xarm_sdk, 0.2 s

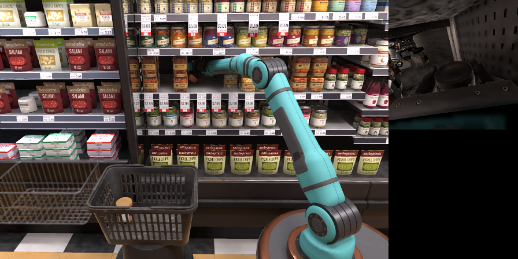R 654 -1008 979, 80 -60 1, -60 -80 1, 71. Camera 523 729 1328, 2 -90 -43, -100 -2 -1
arm.set_servo_cartesian([654.3, -1007.5, 979.4, 27.7, -89.1, 115.6])
arm.set_gripper_position(551)

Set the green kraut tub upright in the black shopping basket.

arm.set_servo_cartesian([639.7, -1007.8, 985.2, 11.8, -88.0, 127.1])
arm.set_gripper_position(491)
